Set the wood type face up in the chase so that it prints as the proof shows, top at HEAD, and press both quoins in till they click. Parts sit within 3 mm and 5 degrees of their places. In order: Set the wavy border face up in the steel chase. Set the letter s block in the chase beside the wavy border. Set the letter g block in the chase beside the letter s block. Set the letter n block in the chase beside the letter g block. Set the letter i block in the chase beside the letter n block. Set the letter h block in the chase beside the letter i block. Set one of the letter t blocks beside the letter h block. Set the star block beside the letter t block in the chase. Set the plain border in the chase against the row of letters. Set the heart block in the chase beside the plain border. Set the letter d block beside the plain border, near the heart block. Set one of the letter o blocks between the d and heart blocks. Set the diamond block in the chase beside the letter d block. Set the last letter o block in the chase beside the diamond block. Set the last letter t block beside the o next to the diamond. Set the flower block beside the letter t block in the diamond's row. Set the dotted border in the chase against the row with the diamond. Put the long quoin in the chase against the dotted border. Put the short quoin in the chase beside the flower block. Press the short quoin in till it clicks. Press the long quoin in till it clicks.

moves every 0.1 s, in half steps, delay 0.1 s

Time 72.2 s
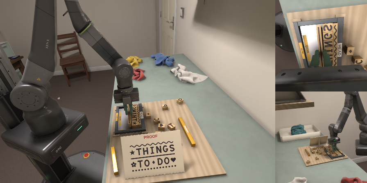C532 R478618392499600500600501507012e438477396

R494514501
R498514502
R498508502500500500510
R498502500500500500505
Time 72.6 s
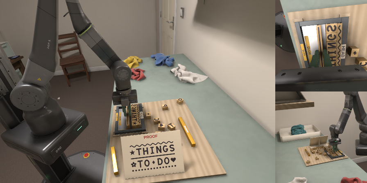C532 R477621392499600500600501507012e439478397

hold
hold
hold
hold
